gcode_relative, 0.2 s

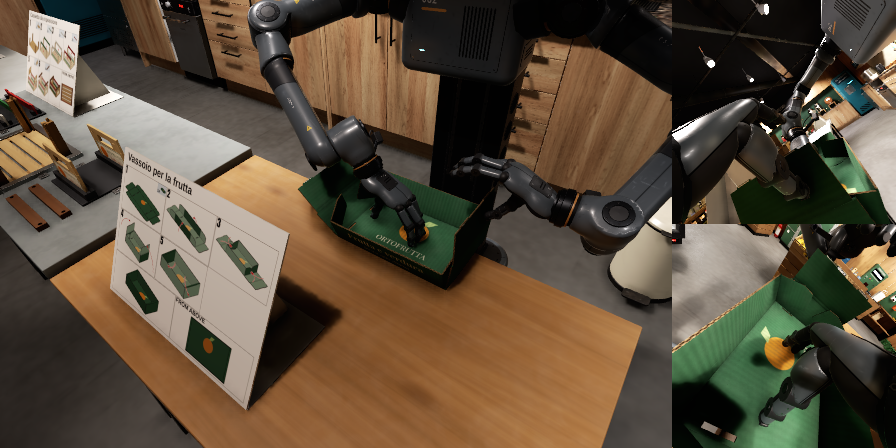R 443 34 18, 1 2 -100, 8 100 2, 96, tips 17 -12 122, 29 105 124, 6 106 125, -18 106 121. L 422 190 153, 3 -82 -58, -1 58 -82, 96, tips 18 11 122, 29 -102 125, 6 -106 124, -18 -107 121. Base. Camera 1073 359 642, -59 -47 -66, -57 82 -7

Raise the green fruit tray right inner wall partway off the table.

T2 G91 G1 X0.0 Y0.0 Z0.0 A0.0 B0.0 C0.0 S94.0
T2 M100 (thumb) 0.2 -0.9 0.1
